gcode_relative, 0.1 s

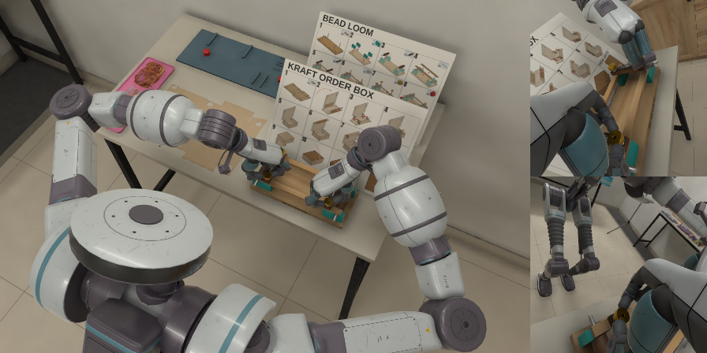R 587 -199 883, 1 1 -100, -63 78 1, 7, tips 25 39 132, 27 79 135, 8 54 88. L 588 -6 881, -1 1 -100, -62 78 1, 7, tips 24 -39 132, 26 -79 134, 9 -54 88. Base. Camera -40 -398 2068, 45 28 -85, 47 -88 -5

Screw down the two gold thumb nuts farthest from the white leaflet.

T1 G91 G1 X0.3 Y-0.3 Z-0.1 A0.0 B0.0 C-8.3 S0.0
T1 M100 (middle) 0.0 0.0 -1.5
T2 G91 G1 X0.0 Y-0.2 Z0.7 A0.1 B0.0 C-8.2 S0.0
T2 M100 (middle) 0.0 -0.5 -2.5
